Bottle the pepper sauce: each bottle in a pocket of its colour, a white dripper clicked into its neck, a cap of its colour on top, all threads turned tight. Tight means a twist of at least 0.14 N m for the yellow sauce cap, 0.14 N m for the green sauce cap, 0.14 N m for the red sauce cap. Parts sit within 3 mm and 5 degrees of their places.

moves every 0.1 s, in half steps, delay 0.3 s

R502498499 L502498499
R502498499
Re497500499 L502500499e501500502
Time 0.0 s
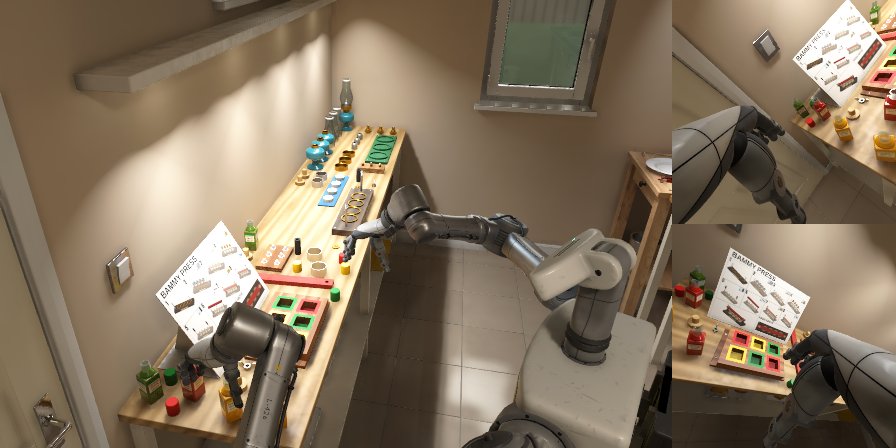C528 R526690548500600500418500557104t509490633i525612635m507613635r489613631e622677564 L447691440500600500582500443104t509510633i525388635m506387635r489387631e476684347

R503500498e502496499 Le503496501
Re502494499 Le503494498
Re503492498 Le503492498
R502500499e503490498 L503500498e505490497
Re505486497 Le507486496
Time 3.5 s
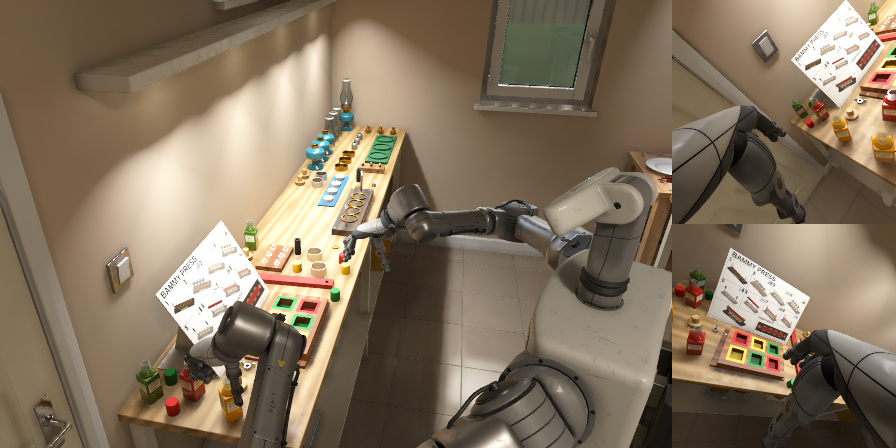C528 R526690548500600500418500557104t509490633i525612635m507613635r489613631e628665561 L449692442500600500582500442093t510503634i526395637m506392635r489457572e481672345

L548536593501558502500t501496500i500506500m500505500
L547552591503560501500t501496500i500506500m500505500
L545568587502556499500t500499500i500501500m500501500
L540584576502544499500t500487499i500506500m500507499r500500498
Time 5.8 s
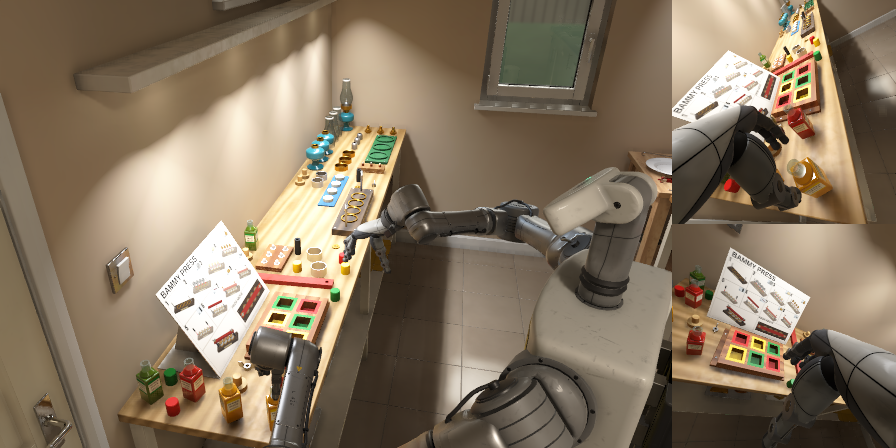C528 R526690548500600500418500557104t509490633i525612635m507613635r489613631e628665561 L468731481500600500527500404065t512490634i526408635m506409635r489457571e486692370

L500556500i500505500
L500572500498500501500t501496500i500505500m500504500
L502566499t501496500i500505500m500504500
L502544496i500505500m500504500
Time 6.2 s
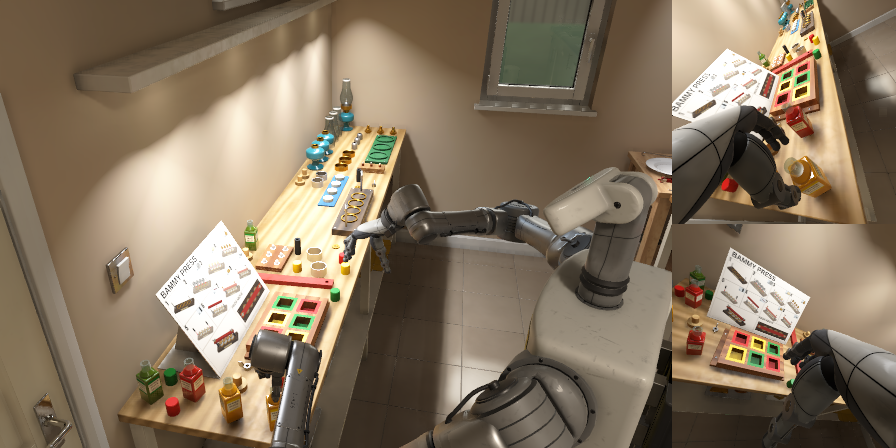C528 R526690548500600500418500557104t509490633i525612635m507613635r489613631e628665561 L468735482500600500528500404057t513485634i526412635m506412635r489457571e488695370

L502520496t501497500i500505500m501504500
Lt501497501i500505500m501504501
Lt500497501i500505500m500504501
Lt501496500i500501500m500505500
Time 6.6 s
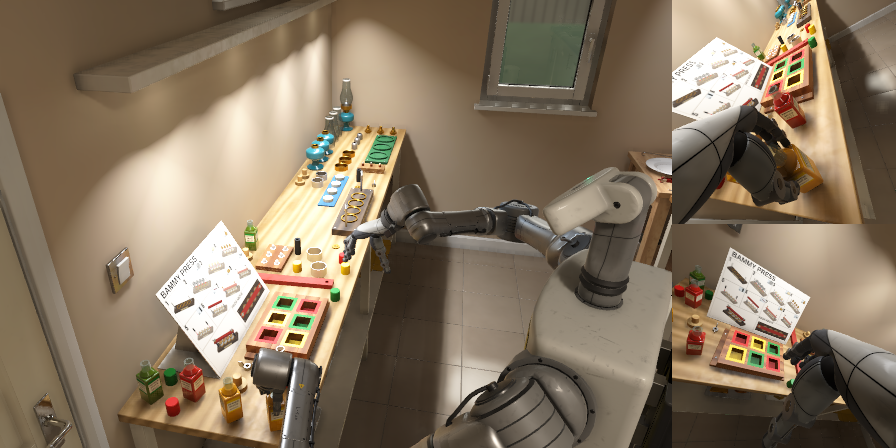C528 R526690549500600500418500557104t509490633i525612635m507613635r489613631e628665561 L468747482500600499528499404049t513482634i526417635m506416635r489457571e491699371

Lt501495500m500506500
Lt500495499i500503499m500502499
Lt501488498i499508499m500506498r500499498
L501496497t502480495i499512497m499510496r500500497
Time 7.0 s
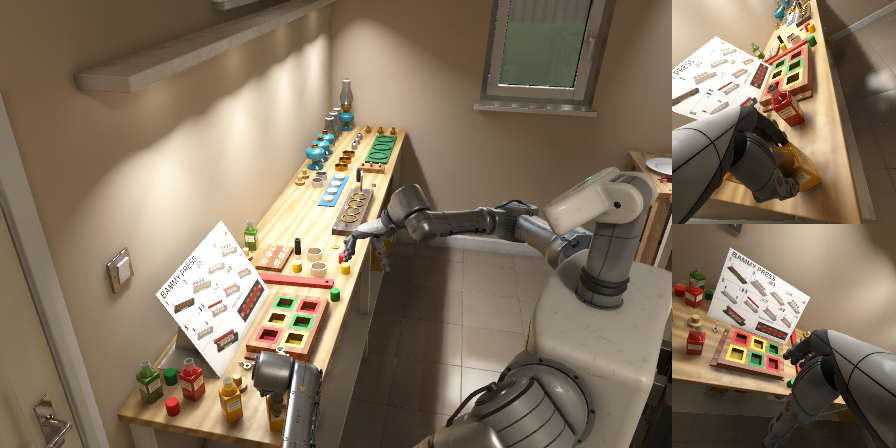C528 R526690549500600500418500557104t509490633i525612635m507613635r489613631e628665561 L468748482500600499528499404042t514479634i526421636m507421636r489457571e491699371

L502486499t502478495i499512498m499511497r500500497
L502472499t502478495i499512498m499511497r500500497
L509446499502502499500t502478495r500500497
L520424502502504499500t502478495r500500497
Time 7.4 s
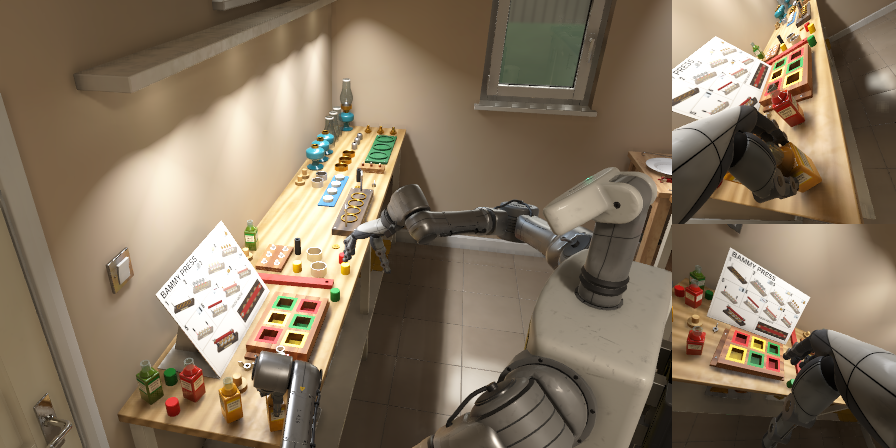C528 R526690548500600500418500557104t509490633i525612635m507613635r489613631e628665561 L468747482500600499528499404039t514477634i526422635m507422635r489457569e491699371

L541414505500510500500t502478494r500500497
L560414510500520500500t502478494r500499497
L581426513500532500500t501478494r500499497e476462518
L592440516500538500500t501478494r500499497e479464523
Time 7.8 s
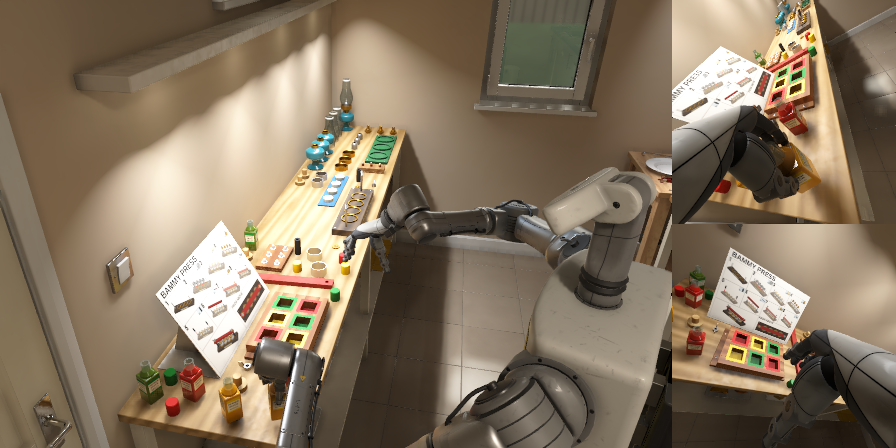C528 R526690548500600500418500557104t509490633i525612635m507613635r489613631e628665561 L471736482500600500526500403039t514477634i526422636m507422635r489456565e489696370

L591460514499536498500t501478495i499512497r500499498
L582476510499528498500t501478495
L561488507499518498500t501478495r500498499
L539492506t501478495
